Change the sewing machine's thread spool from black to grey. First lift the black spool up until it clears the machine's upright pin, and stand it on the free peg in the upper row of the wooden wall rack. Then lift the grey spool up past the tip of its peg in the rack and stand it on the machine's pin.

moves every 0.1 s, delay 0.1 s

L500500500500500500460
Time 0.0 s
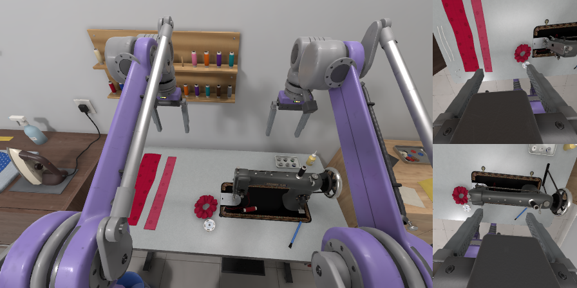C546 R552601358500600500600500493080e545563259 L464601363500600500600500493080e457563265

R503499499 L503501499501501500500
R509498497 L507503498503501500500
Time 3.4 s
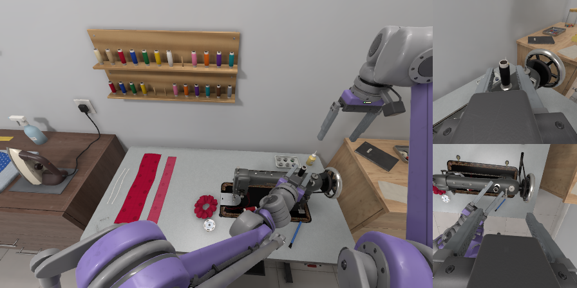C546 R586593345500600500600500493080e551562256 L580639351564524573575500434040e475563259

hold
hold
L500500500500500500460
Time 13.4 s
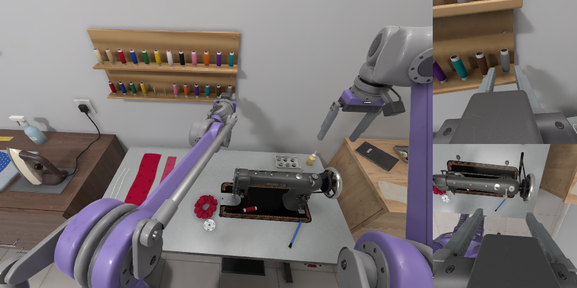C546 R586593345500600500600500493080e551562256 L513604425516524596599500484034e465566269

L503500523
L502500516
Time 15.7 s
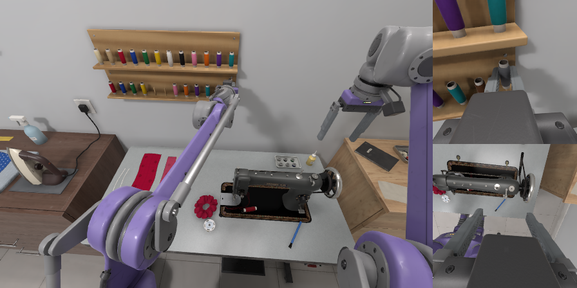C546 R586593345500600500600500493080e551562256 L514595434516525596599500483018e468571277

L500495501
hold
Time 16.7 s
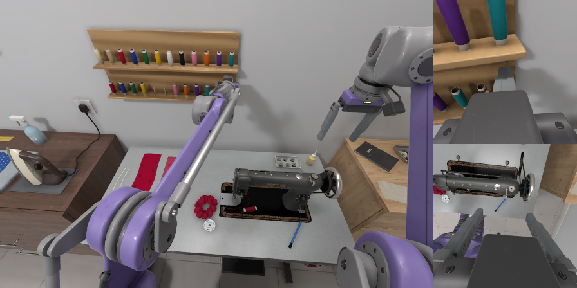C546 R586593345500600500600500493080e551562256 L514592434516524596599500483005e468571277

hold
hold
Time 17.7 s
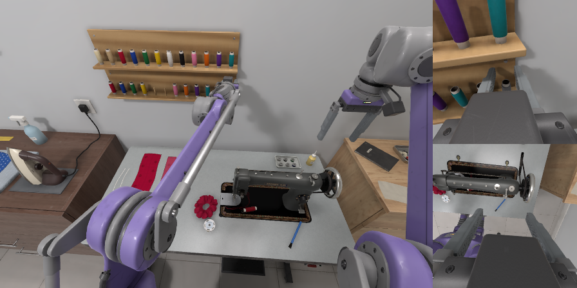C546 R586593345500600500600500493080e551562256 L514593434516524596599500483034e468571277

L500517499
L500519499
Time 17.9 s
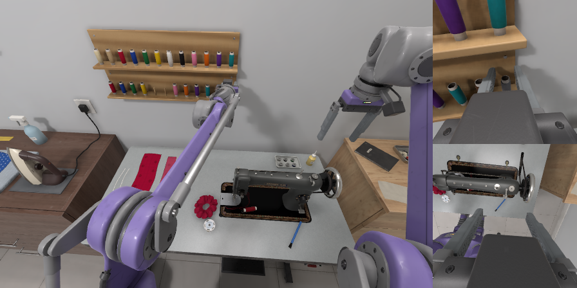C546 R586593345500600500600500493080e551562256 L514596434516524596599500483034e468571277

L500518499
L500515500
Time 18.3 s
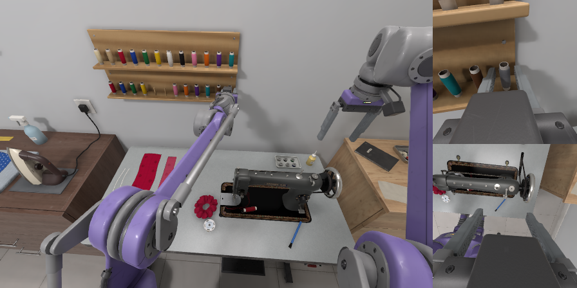C546 R586593345500600500600500493080e551562256 L514603434516524596599500483034e468571277

L501502500
hold
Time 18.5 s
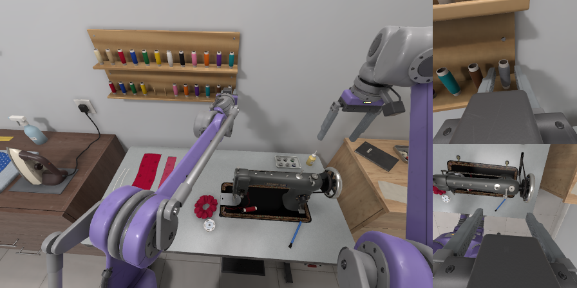C546 R586593345500600500600500493080e551562256 L514604433516524596599500483034e468571277

hold
L500500500500500500466
hold
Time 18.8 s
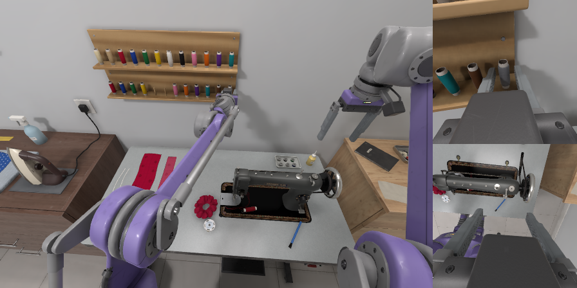C546 R586593345500600500600500493080e551562256 L514604434516524596599500483034e468571277

hold
hold
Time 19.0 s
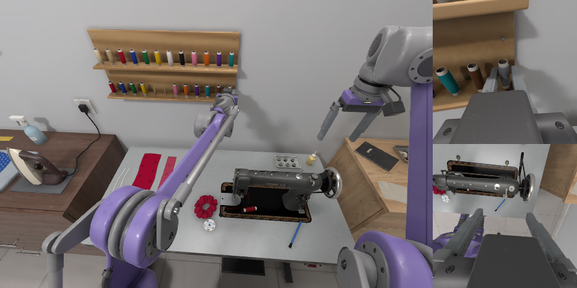C546 R586593345500600500600500493080e551562256 L514604434516524596599500483017e468571277

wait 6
L500499500
L500494500
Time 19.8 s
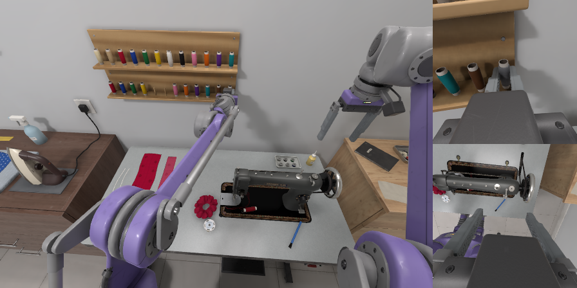C546 R586593345500600500600500493080e551562256 L514604434516524596599500483017e468571277

L500488500
L500481499
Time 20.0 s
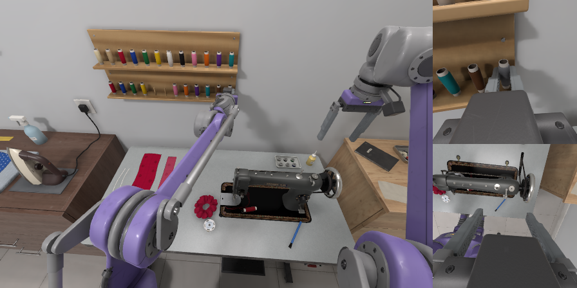C546 R586593345500600500600500493080e551562256 L514603434516524596599500483017e468571277

L500476499
L499478500
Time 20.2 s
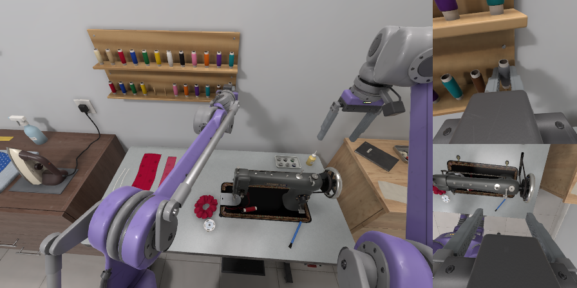C546 R586593345500600500600500493080e551562256 L514599433516524596599500483017e468571277

L499485501
L500492501
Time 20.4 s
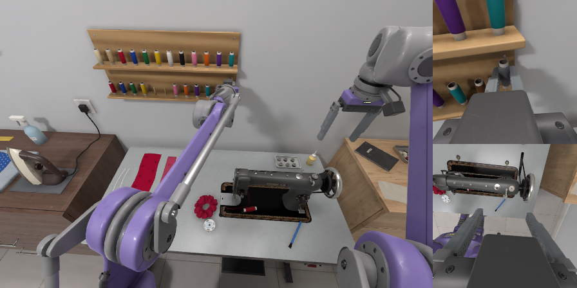C546 R586593345500600500600500493080e551562256 L514594433516525596599500483017e468571276

hold
L500500500
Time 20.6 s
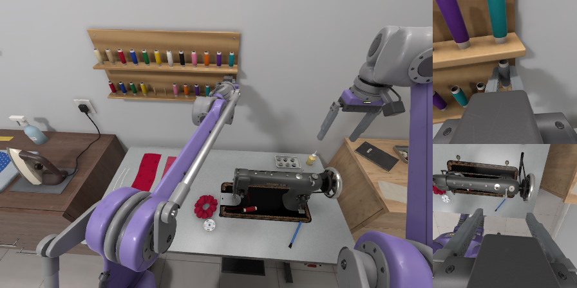C546 R586593345500600500600500493080e551562256 L514592433516524596599500483017e468571276

hold
L499500499
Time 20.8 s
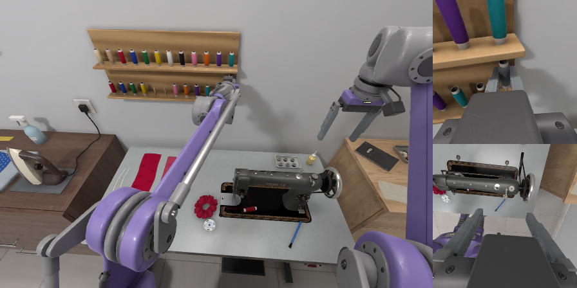C546 R586593345500600500600500493080e551562256 L514592433516524596599500483017e468571276

L499500494
L498500487
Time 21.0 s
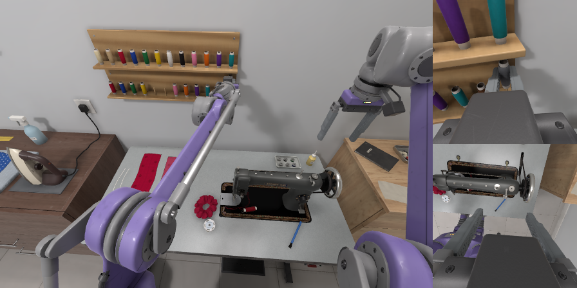C546 R586593345500600500600500493080e551562256 L514592433516524596599500483017e468570276

L497500475
L496501464
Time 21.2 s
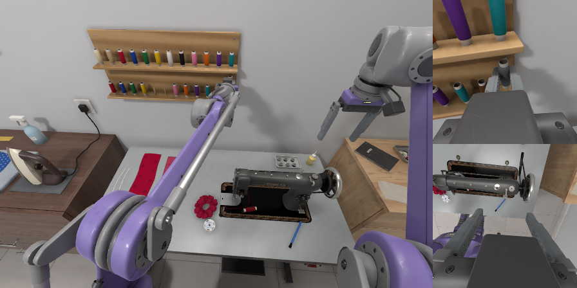C546 R586594345500600500600500493080e551562256 L514592429516524596599500483017e467569274

L502503455500502500500
L511506452500504500500
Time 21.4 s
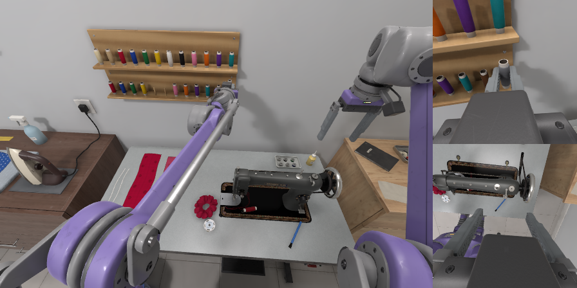C546 R586593345500600500600500493080e551562256 L513593421516524596599500483017e465565267

L523511454499506500500
L532514459499508501500
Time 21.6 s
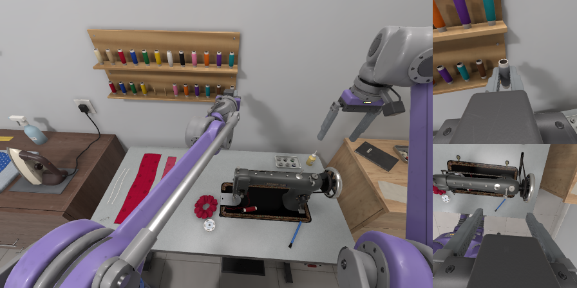C546 R586593345500600500600500493080e551562256 L516594410520524595598500480017e462561259

L538516463500509500500
L540517465500509500500
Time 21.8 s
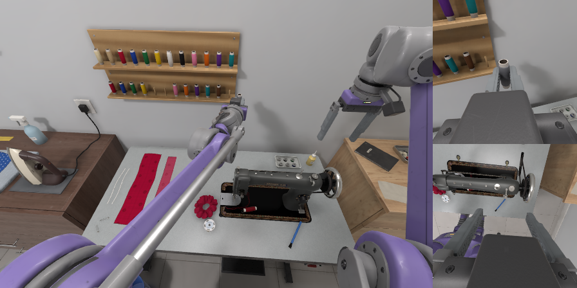C546 R586593345500600500600500493080e551562256 L523597402525524594596500474017e461559254

L541517465500509500500
L541517465499510500500
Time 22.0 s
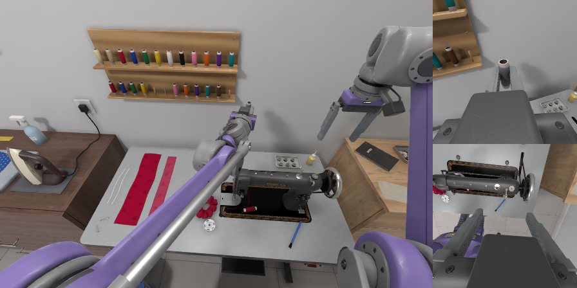C546 R586593345500600500600500493080e551562256 L532601394531524592595500468017e460559252

L541517465499510500500
L541516465500509500500
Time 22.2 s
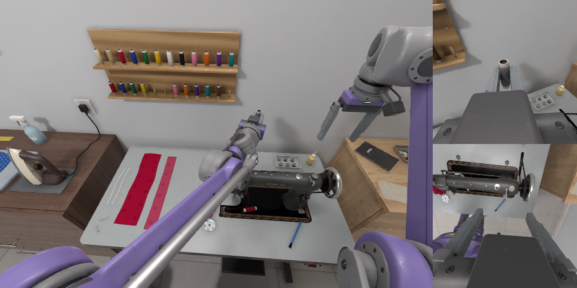C546 R586593345500600500600500493080e551562256 L541605387538524589592500461017e460558250

L541516465500509500500
L541517465500510500500
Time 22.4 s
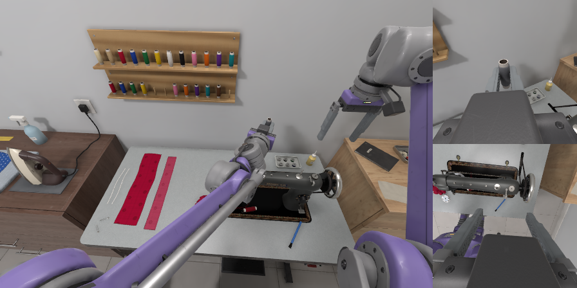C546 R586593345500600500600500493080e551562256 L549608379544524587589500455017e461558250

L541517465499510500500
L541517465499510500500
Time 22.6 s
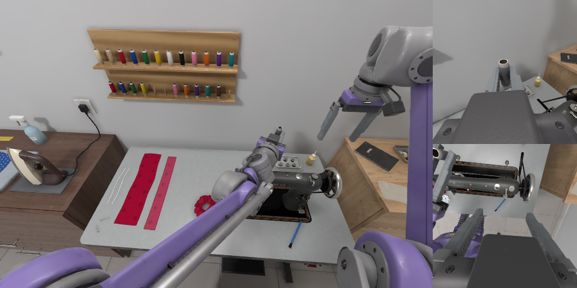C546 R586593345500600500600500493080e551562256 L558612371550524583586500449017e461558250

L540517466500509500500
L538517467500509500500
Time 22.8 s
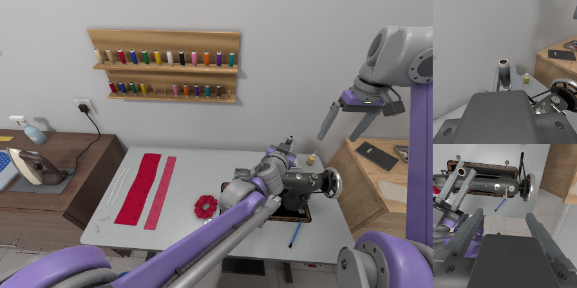C546 R586593345500600500600500493080e551562256 L567616364556524580582500443017e463558250

L532519471500508500500
L525521477500506501500
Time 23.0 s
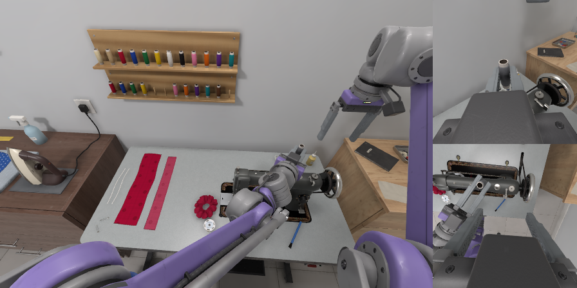C546 R586593345500600500600500493080e551562256 L575620357560524576578500438017e465559251

L516518486499504501500
L507514494499502500500
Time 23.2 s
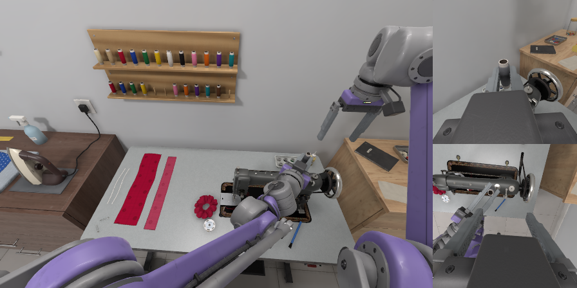C546 R586593345500600500600500493080e551562256 L579624353563524574576501435017e468560253

L502508498
hold
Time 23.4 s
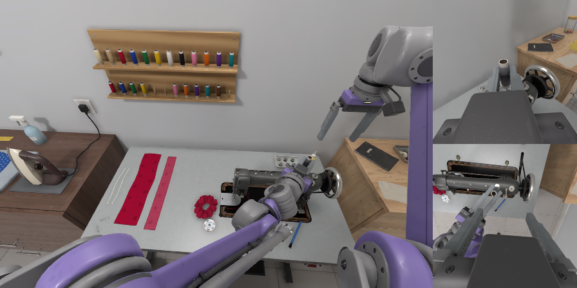C546 R586593345500600500600500493080e551562256 L580627352564524573575500434017e470561254

hold
hold
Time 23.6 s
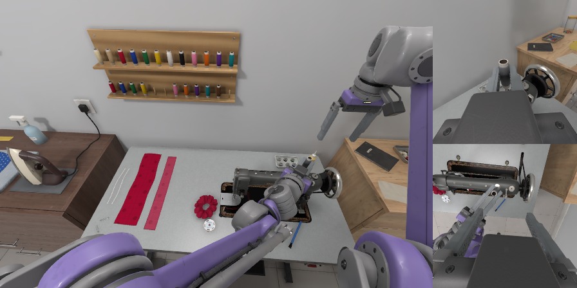C546 R586593345500600500600500493080e551562256 L580627352564524573575500434017e470561254

L500502500
L500506500
L500509500
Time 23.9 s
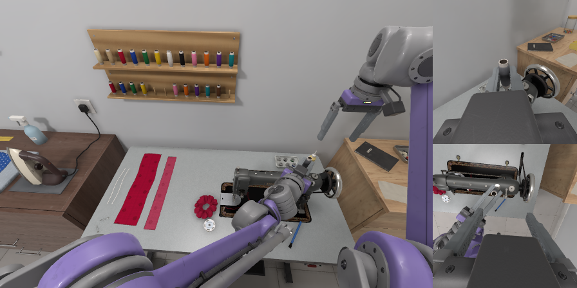C546 R586593345500600500600500493080e551562256 L580627352564524573575500434017e470561254

L500511500
L500513500
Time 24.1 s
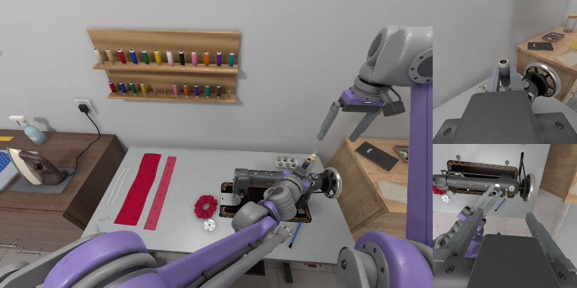C546 R586593345500600500600500493080e551562256 L580629352564524573575500434017e471561255

L500515500
L500516500
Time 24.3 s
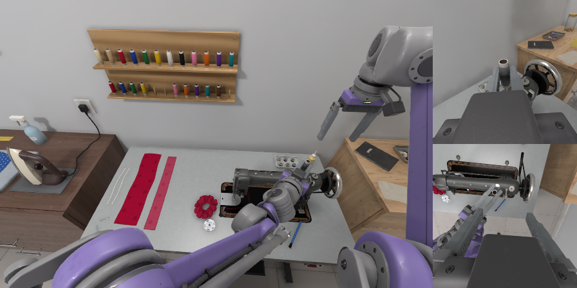C546 R586593345500600500600500493080e551562256 L580632352564524573575500434017e473562256

L500516500
L500514500
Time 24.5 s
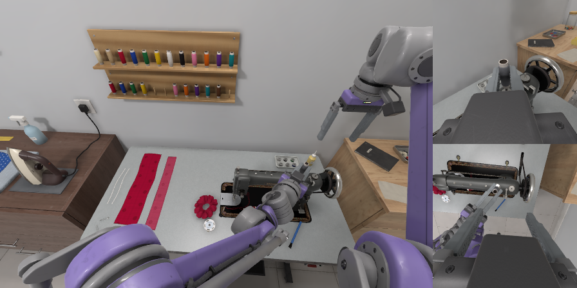C546 R586593345500600500600500493080e551562256 L580635352564524573575500434017e474563258

L500511500
L500507500
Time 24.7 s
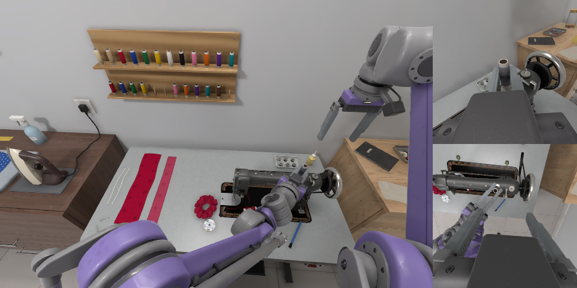C546 R586593345500600500600500493080e551562256 L580638352564524573575500434017e476564259

hold
hold
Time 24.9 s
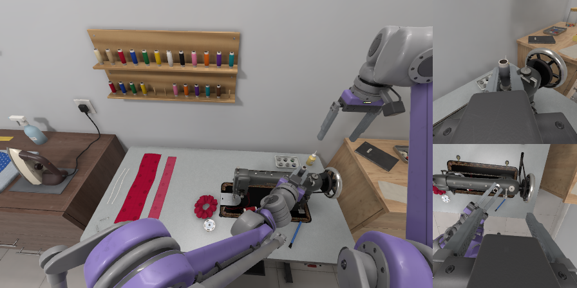C546 R586593345500600500600500493080e551562256 L580640352564524573575500434017e477564260

L500500500500500500527
hold
hold
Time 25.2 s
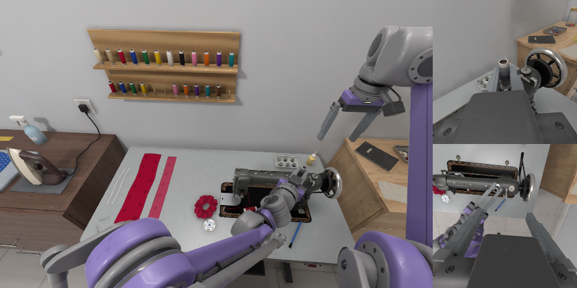C546 R586593345500600500600500493080e551562256 L580640352564524573575500434017e477564260

hold
hold
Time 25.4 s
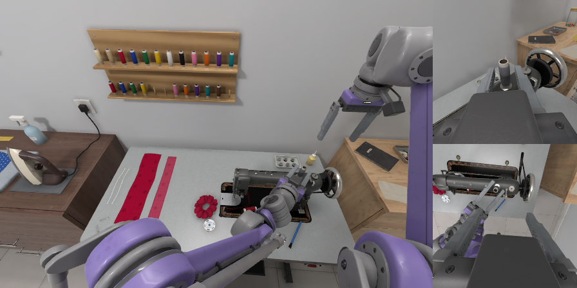C546 R586593345500600500600500493080e551562256 L580640352564524573575500434043e477564260

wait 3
L499500499
L497499497
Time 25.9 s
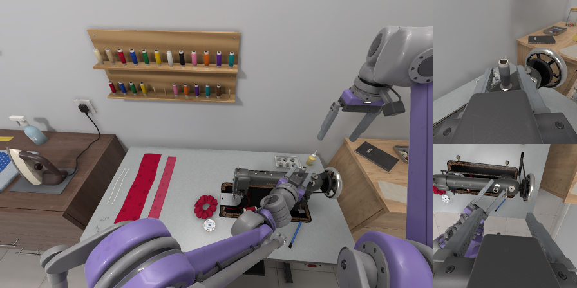C546 R586593345500600500600500493080e551562256 L580640352564524573575500434044e477564260

L494498493
L488497486
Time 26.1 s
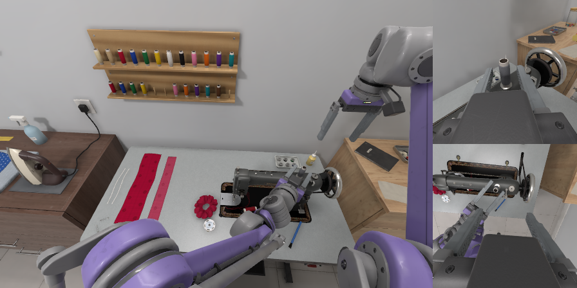C546 R586593345500600500600500493080e551562256 L579640351564524573575500434044e476564259

L483494480
L478487475
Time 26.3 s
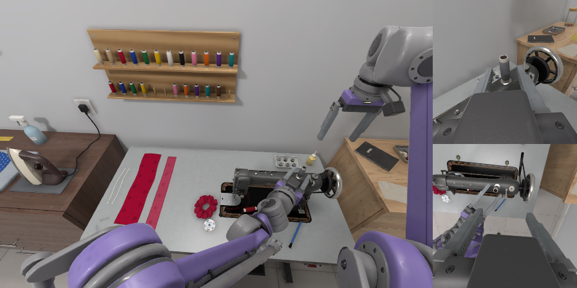C546 R586594345500600500600500493080e551562256 L576639347564524573575500434044e474563258

L476480472
L479478475
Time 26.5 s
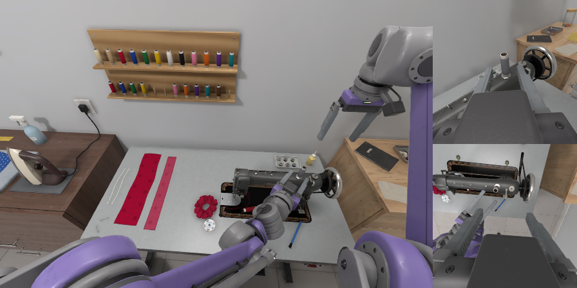C546 R586593345500600500600500493080e551562256 L571636342564524573575500434044e469560253

L484480481
L490486488
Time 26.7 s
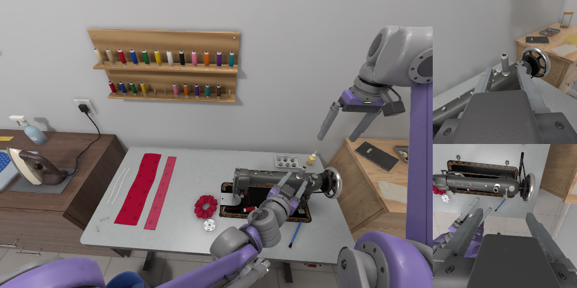C546 R586593345500600500600500493080e551562256 L567631337564524573575500434044e462558247

L494491493
L497496497
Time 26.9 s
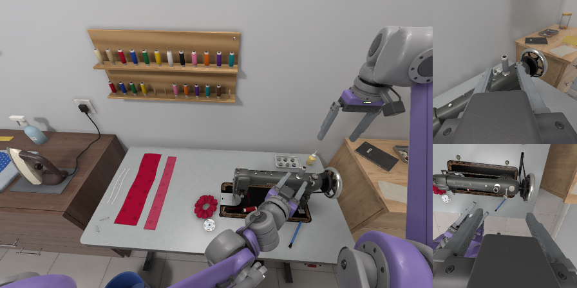C546 R586593345500600500600500493080e551562256 L565628334564524573575500434044e457557244

hold
hold
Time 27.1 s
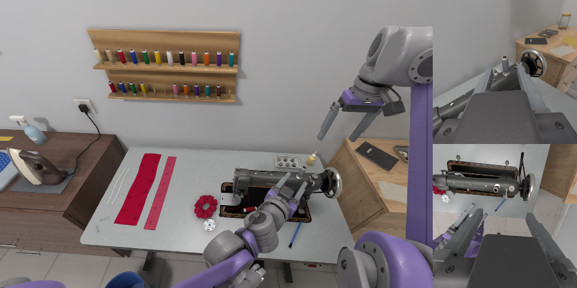C546 R586593345500600500600500493080e551562256 L565628334564524573575500434044e455556242

hold
hold
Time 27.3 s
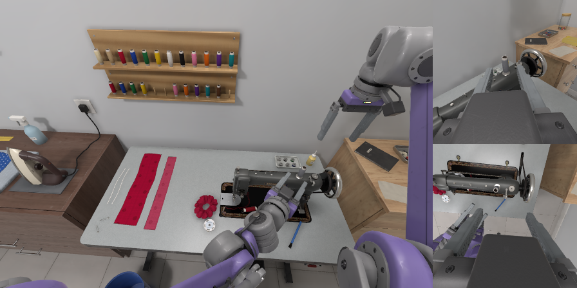C546 R586593345500600500600500493080e551562256 L565628334564524573575500434044e455557242

hold
hold
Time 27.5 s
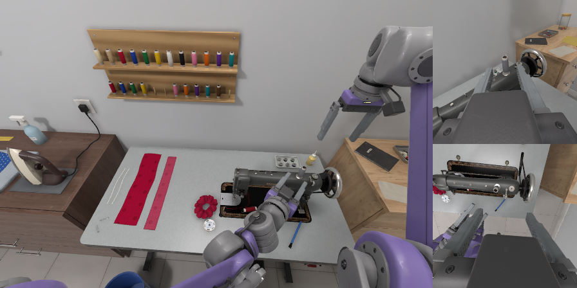C546 R586593345500600500600500493080e551562256 L565628334564524573575500434044e455557242

hold
hold
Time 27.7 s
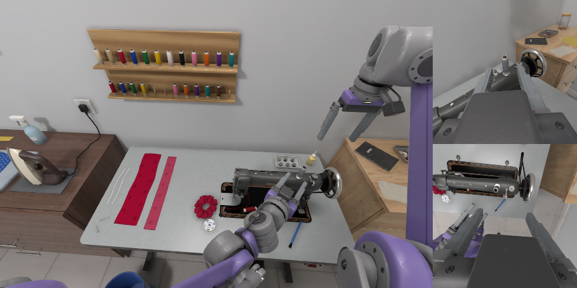C546 R586593345500600500600500493080e551562256 L565628334564524573575500434044e455557243

done
